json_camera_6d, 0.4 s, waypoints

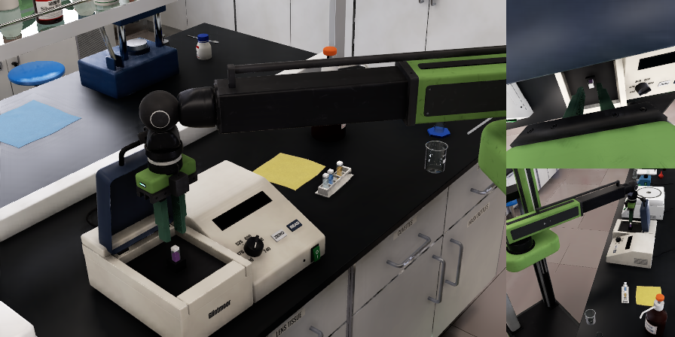R -157 120 1447, 3 87 50, 69 -38 62, 28. Camera 1813, -3 -86 -50
{"arm": {"position": [-0.157, 0.120, 1.447], "rotation": [-0.725, -0.324, 0.607, 0.688, -0.382, 0.618], "gripper": 0.028}}

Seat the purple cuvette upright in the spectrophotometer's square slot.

{"arm": {"position": [-0.159, 0.079, 1.423], "rotation": [-0.726, -0.324, 0.607, 0.687, -0.382, 0.618], "gripper": 0.028}}
